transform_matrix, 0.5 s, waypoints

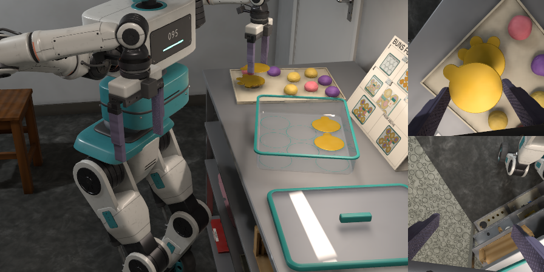R 324 -391 270, 0 0 -100, 0 100 0, 128. L 170 511 107, 1 0 -100, 2 100 0, 93. Base. Camera 1018 -1239 901, -46 74 -49, 85 53 0
right matrix: -1.000 0.001 0.000 0.324 0.001 1.000 0.000 -0.391 0.000 0.000 -1.000 0.270; gripper: 0.128
left matrix: -1.000 0.015 0.010 0.170 0.015 1.000 0.000 0.511 -0.010 0.001 -1.000 0.107; gripper: 0.093
base: 0.000 0.000 0.000

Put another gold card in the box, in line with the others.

right matrix: -1.000 0.001 0.000 0.324 0.001 1.000 0.000 -0.391 0.000 0.000 -1.000 0.271
left matrix: -0.863 0.505 0.001 0.285 0.505 0.863 -0.001 0.419 -0.001 0.000 -1.000 0.118; gripper: 0.090
